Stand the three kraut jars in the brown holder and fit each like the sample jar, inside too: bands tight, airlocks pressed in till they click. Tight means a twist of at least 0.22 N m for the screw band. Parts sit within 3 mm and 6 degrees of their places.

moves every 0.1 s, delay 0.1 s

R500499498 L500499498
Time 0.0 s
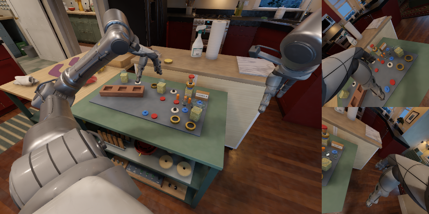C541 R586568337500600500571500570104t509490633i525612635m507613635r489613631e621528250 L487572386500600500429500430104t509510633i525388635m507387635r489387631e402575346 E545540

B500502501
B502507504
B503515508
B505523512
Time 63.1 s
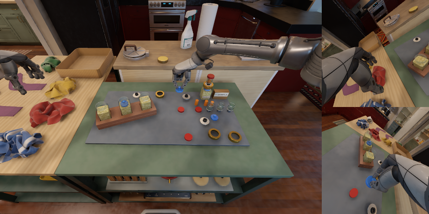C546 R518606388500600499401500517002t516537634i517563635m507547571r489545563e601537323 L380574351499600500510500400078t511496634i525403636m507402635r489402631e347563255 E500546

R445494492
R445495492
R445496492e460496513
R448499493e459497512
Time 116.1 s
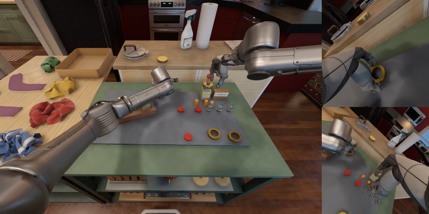C546 R559587371500600500481500598022t514524634i517577635m507547580r489543571e633519290 L498643418500600500519500402066t512489634i525407635m507407635r489457571e446594323 E500546

Lt501491500i500510500m500510500
Lt502490500i500510500m500511500
Lt500502500i501500500m500511500
Lt500496500i500502500m500501500
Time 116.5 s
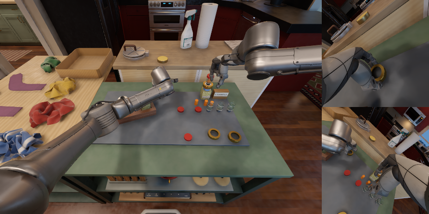C546 R559587371500600500481500598022t514524634i517577635m507547580r489543571e633520290 L498643418500600500519500402052t513484634i526415636m507416636r489457571e446594323 E500546

Lt501487498i499504499m500502498r500499497
L499498498t502477497i499509499m500504498r500500497
L499493499t501480497m500507498r500500497
L499486499t501481497i499511499m500510498r500500497
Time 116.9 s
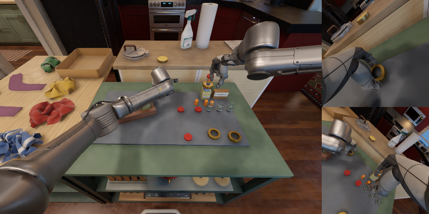C546 R559587371500600500481500598022t514524634i517577635m507547580r489543571e633520290 L498643418500600500519500402051t513483634i526415635m507415635r489456569e446594323 E500546

L500478499t501482497i499512498r500500497
L499473498t501482497r500500497e497487506
L499475499t501481497r500499497
L498482499t501481497r500499497
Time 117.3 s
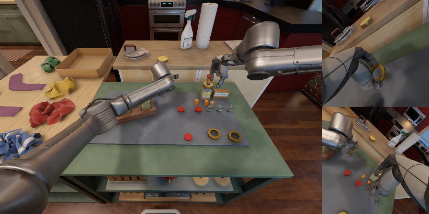C546 R559587371500600500481500598022t514524634i517577635m507547580r489543571e633520290 L498634417500600500519500402051t513483634i526416635m507416635r489456565e443590325 E500546

L500489499t501481497i498510499r500499497
Lt501480497r500499498
Lt501480497
Lt501481497r500498499
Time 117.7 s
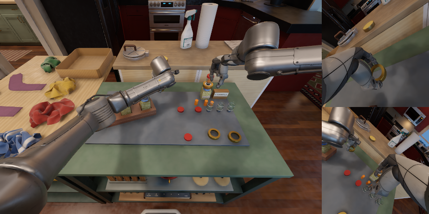C546 R559587371500600500481500598022t514524634i517577635m507547580r489543571e633520290 L498630418500600500519500402051t513483634i526415635m507416635r489455561e444589325 E500546

L498498498t501481497
L494494495t501480497
L488488491t501480497
L480478485t501480497
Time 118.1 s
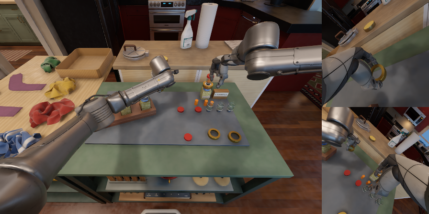C546 R559587371500600500481500598022t514524634i517577635m507547580r489543571e633520290 L496628416500600500519500402051t513483634i526415635m507416635r489453560e440589325 E500546

L473469480t501480497
L468464476t501481497
L466463474t501481497e463495497
L464466473t501480497e462495495
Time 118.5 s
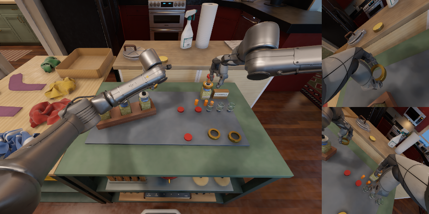C546 R559587371500600500481500598022t514524634i517577635m507547580r489543571e633520290 L486616408500600501519501402051t513483634i526415635m507416635r489453560e429590324 E500546

L461470471t501480497e462497492
L458477469t501480497e461501488
L456483467t501481497
L455487466t501481497
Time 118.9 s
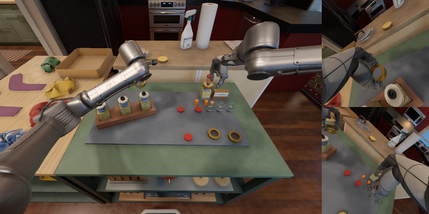C546 R559587371500600500481500598022t514524634i517577635m507547580r489543571e633520290 L467605395500600501519501402051t513483634i526415635m507416635r489453560e408591318 E500546

L454490466t501481497
L454492466t501480497
L455495466t501480497i499511499
L454498466t501481497e459502469
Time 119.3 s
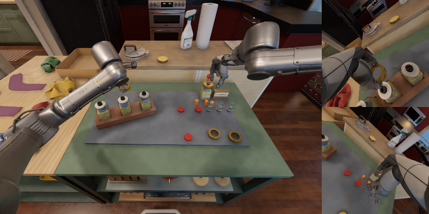C546 R559587371500600500481500598022t514524634i517577635m507547580r489543571e633520290 L449602381500600501519501402051t513483634i526415636m507416635r489453560e391594308 E500546

L454501466t501481497
L456504467t501480496
L461506470t501480496
L470506477t501480496
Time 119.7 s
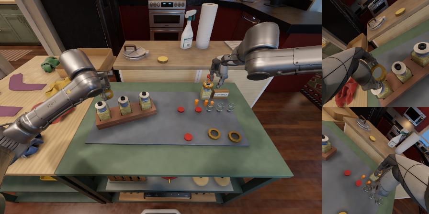C546 R559587371500600500481500598022t514524634i517577635m507547580r489543571e634520290 L431604368500600501519501402051t513483634i526415636m507416635r489453560e375595292 E500546

L480505484t501481497
L490503492t501481497
Lt501481497
Lt501481497
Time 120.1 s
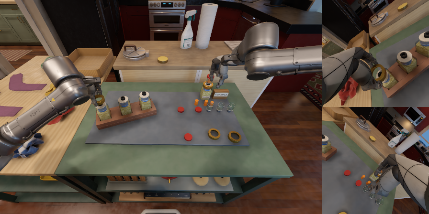C546 R559587371500600500481500598022t514524634i517577635m507547580r489543571e633520290 L426605364500600500519500402051t513483634i526415636m507416635r489453560e371596286 E500546

Lt501481497
L500500499t501481497
L500504499t501481497
L500509499t501481497
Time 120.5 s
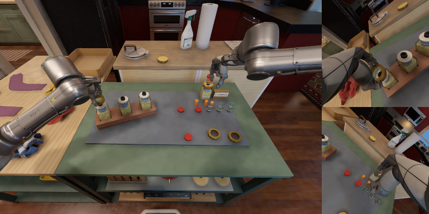C546 R559587371500600500481500598022t514524634i517577635m507547580r489543571e633520290 L426606364500600500519500402051t513483634i526415636m507416635r489453560e371596286 E500546

L500512499t501481497
L501513499t501481497
L500512499t501481497
L500510499t501481497m500508498
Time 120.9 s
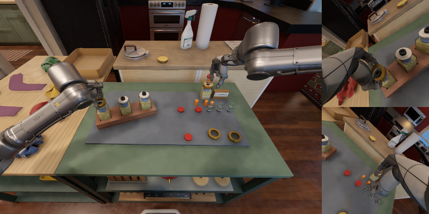C546 R559587371500600500481500598022t514524634i517577635m507547580r489543571e633520290 L426611364500600500519500402051t513483634i526415636m507416635r489453560e371599284 E500546

L500506499t501481497
Lt501481497
Lt501481497
Lt501481497
L500500498500503500500t501481497
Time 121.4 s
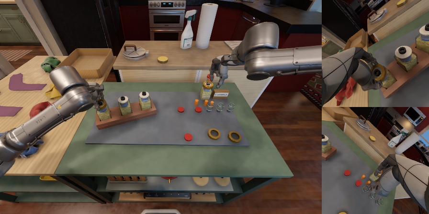C546 R559587371500600500481500598022t514524634i517577635m507547580r489543571e633520290 L426613364500600500519500402051t513483634i526415636m507416635r489453560e371599283 E500546

L500501498500515500500t501481497
L500501499500529500500t501481497
L500501498500542500500t500481497m500509498
L500501498500550499500t500481497
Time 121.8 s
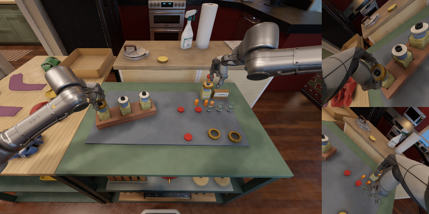C546 R559587371500600500481500598022t514524634i517577635m507547580r489543571e633520290 L426613364499600500491500400051t513482634i526415636m507416635r489453560e365595278 E500546

L500501498499554499500t500481497i499511498
L500501499499555499500t500481497
L500501499500555499500t500481497e501482516
L500501499500555499500t500481497
